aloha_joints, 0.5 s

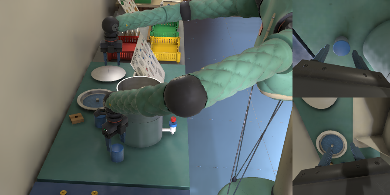R joints 64 45 -67 92 -108 93 128, 842 -287 202, 0 0 -100, -100 -8 0, 57. L joints 90 43 -119 100 84 -61 -157, 755 240 78, 0 0 -100, -58 -81 0, 72. Torso joints 732. Base. Camera 550 1469 1058, 5 -85 -52, -100 -6 0
[1.564, 0.758, -2.083, 1.746, 1.460, -1.058, -2.741, 0.66, 1.114, 0.787, -1.176, 1.612, -1.893, 1.629, 2.243, 0.51, 0.732, 0.000, 0.000, 0.000]

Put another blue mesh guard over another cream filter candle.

[1.545, 0.752, -2.084, 1.734, 1.443, -1.042, -2.730, 0.66, 1.114, 0.787, -1.176, 1.612, -1.893, 1.629, 2.243, 0.51, 0.732, 0.000, 0.000, 0.000]
